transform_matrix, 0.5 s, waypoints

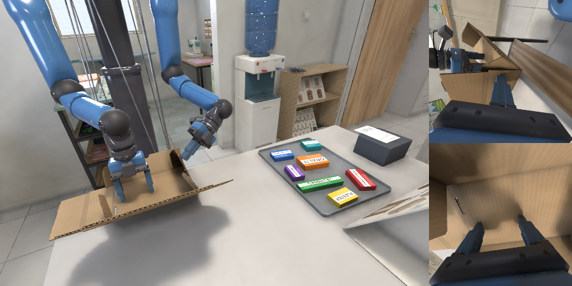R 457 -48 797, 18 0 -98, -2 100 0, 75. L 393 131 836, 27 -80 -53, -2 55 -84, 0. Base. Camera 990 6 1234, -80 32 -51, 40 91 -5
right matrix: -0.984 -0.018 0.180 0.457 -0.017 1.000 0.004 -0.048 -0.180 0.001 -0.984 0.797; gripper: 0.075
left matrix: -0.961 -0.016 0.275 0.393 -0.239 0.546 -0.803 0.131 -0.137 -0.838 -0.529 0.836; gripper: 0.000
base: 0.000 0.000 0.000

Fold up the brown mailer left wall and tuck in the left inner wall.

right matrix: -0.985 -0.029 0.173 0.455 -0.028 1.000 0.007 -0.049 -0.173 0.002 -0.985 0.786
left matrix: -0.937 -0.019 0.348 0.419 -0.302 0.539 -0.786 0.213 -0.173 -0.842 -0.511 0.840; gripper: 0.021
